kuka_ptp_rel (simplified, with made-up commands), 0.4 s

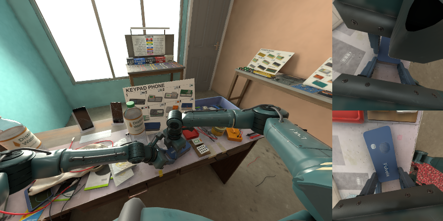R joints 75 38 -93 104 75 -81 -43, 427 -135 37, 0 0 -100, -93 -37 0, 57. L joints 70 19 -103 99 50 -33 26, 417 -108 17, 22 -65 -73, -94 -34 2, 57. Torso joints 327. Base. Head -14 36. Camera 114 -21 531, 78 -20 -59, -24 -97 0

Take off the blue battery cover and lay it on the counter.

R: PTP_REL {A1 0.39, A2 0.16, A3 0.34, A4 0.28, A5 0.50, A6 -0.50, A7 -0.02}
R: GRIP(45.0)
L: PTP_REL {A1 -0.64, A2 -0.22, A3 -0.26, A4 -0.97, A5 -0.18, A6 0.68, A7 -0.44}
L: GRIP(45.3)
